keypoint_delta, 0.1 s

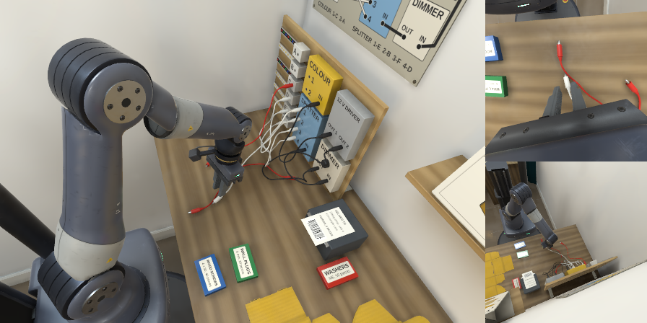R -51 658 462, -18 98 -13, -57 0 83, 20. Base. Camera 719, 2 76 65, 100 -2 0

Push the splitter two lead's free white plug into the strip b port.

R500503500499499500499499500 B500500500
